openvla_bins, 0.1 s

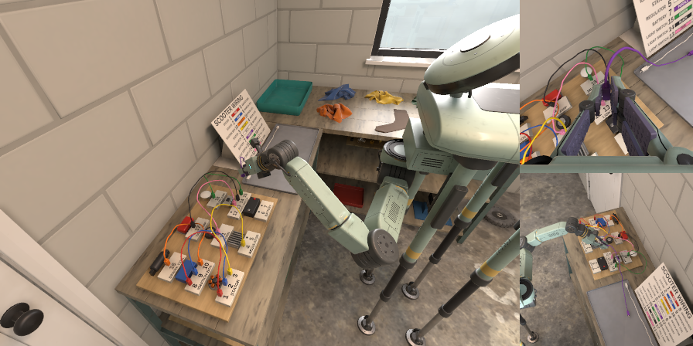R -56 -10 916, -49 18 85, 81 -25 52, 12. Base. Camera 812, -5 -76 -64

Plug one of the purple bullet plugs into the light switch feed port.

126 142 130 140 120 125 15 128 128 128
